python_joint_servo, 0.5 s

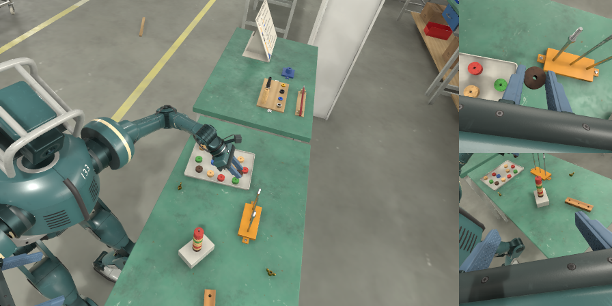R joints 49 68 6 128 -52 82 -7, 303 -199 354, 29 81 -50, 95 -31 4, 110. L joints -11 71 30 124 -125 82 39, 438 471 153, 65 22 -73, 32 -95 -1, 30. Torso joints 259. Base. Camera 683 -264 1045, -26 64 -72, 86 50 14
right.servo_j([0.862, 1.194, 0.100, 2.241, -0.913, 1.440, -0.121])
right.gripper.move(0.110)
left.servo_j([-0.199, 1.242, 0.523, 2.164, -2.190, 1.437, 0.688])
left.gripper.move(0.030)
torso.move(0.259)
base.move(0.000, 0.000, 0.000)

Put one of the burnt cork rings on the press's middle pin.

right.servo_j([0.855, 1.183, 0.108, 2.242, -0.920, 1.448, -0.118])
left.servo_j([-0.294, 1.858, 0.354, 2.097, -1.965, 1.055, 1.092])
left.gripper.move(0.001)
torso.move(0.260)
